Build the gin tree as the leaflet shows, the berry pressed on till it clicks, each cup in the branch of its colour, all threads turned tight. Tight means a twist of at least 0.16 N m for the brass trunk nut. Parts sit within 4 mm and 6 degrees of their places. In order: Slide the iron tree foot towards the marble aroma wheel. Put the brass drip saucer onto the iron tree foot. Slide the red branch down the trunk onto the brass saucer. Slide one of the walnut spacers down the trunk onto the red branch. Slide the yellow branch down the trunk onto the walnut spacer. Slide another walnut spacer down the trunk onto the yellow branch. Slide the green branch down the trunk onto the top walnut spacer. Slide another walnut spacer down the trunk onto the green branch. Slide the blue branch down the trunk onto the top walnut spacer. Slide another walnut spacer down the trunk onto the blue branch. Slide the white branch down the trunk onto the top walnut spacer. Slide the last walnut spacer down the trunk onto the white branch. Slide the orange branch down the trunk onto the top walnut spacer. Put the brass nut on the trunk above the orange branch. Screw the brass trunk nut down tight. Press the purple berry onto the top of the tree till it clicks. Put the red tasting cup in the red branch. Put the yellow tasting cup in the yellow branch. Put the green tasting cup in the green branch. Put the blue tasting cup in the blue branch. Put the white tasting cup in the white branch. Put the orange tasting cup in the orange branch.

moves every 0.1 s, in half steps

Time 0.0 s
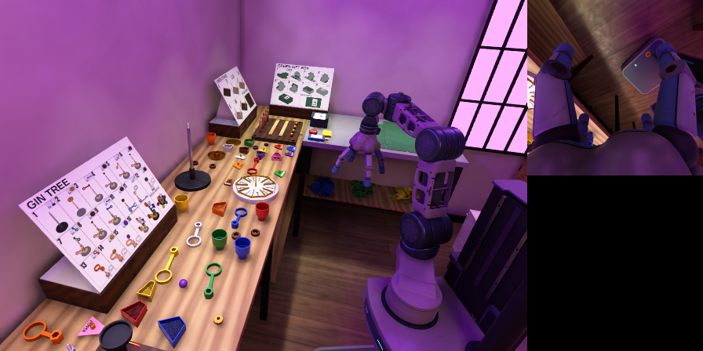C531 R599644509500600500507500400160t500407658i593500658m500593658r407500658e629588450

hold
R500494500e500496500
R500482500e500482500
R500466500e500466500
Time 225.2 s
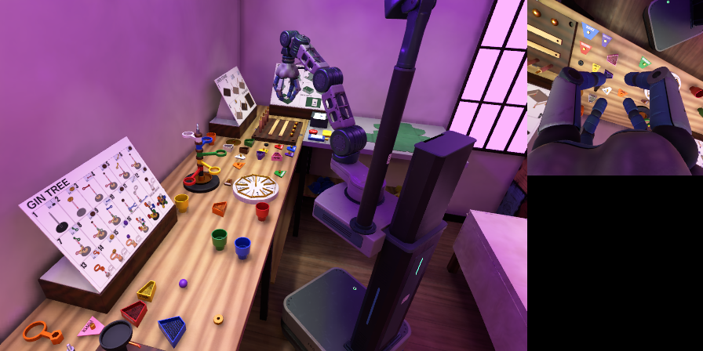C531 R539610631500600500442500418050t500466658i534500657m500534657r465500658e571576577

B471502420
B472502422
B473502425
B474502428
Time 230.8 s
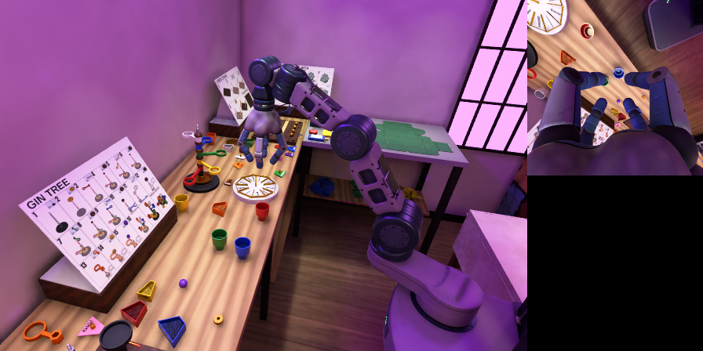C531 R504610462500600500484500401050t500466658i534500657m500534657r465500658e561576430

R503500503 B505498504
B514498507
B526499516
B536500529
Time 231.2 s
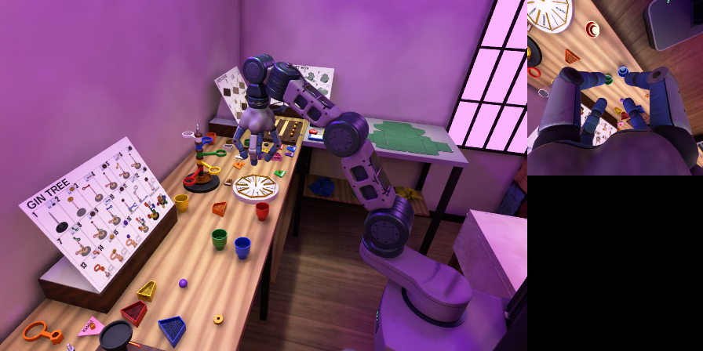C531 R497610466500600500485500401050t500466658i534500657m500534657r465500658e556576433

R493502497 B545501538
B553502541
R497502501 B559502542
B563503543
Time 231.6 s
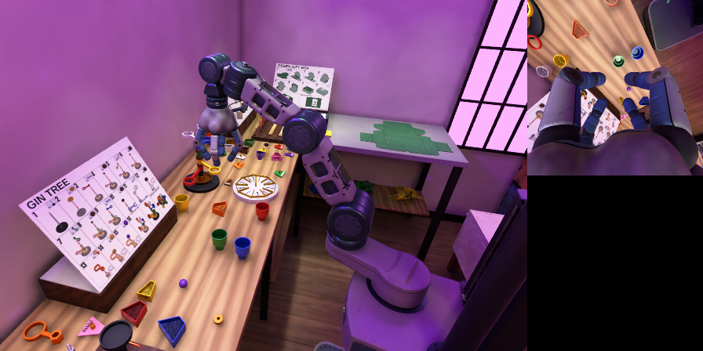C531 R467610463500600500494500400050t500466658i534500657m500534657r465500658e530576436

B565504544
B564504543
B562504538
B558504535
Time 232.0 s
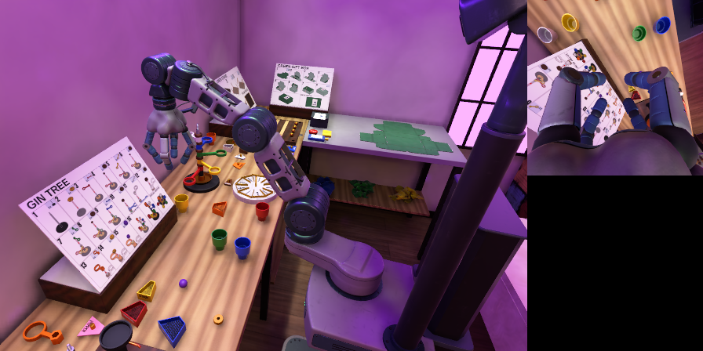C531 R433611456500600500506500400050t500466658i534500657m500534657r465500658e499576436

B552504530
B543503523
B533503515
R505496504 B523502509
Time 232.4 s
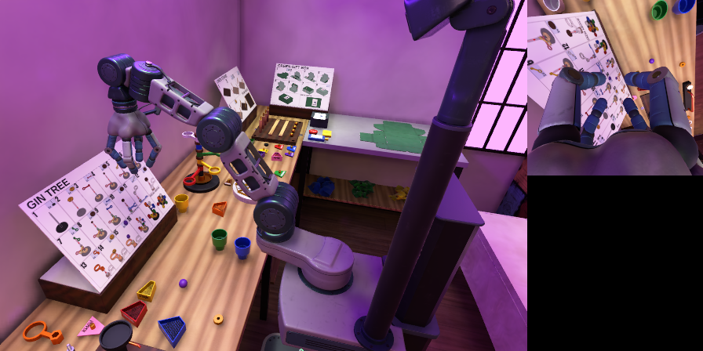C531 R413611449500600500513500401050t500466658i534500657m500534657r465500658e477576434

R504498502 B512502503
hold
hold
hold
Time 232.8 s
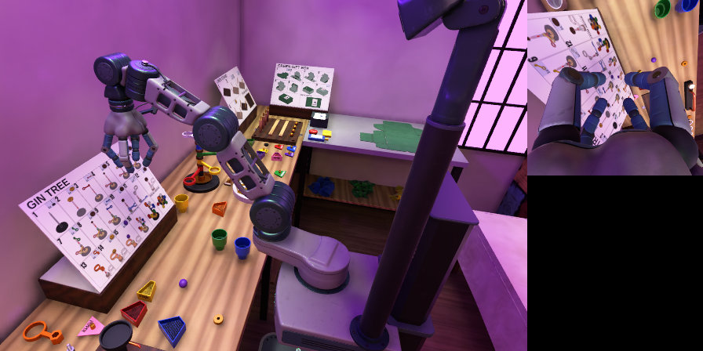C531 R411610450500600500513500401050t500466658i534500657m500534657r465500658e474576435

hold
B501500500
B503500500
B505500500
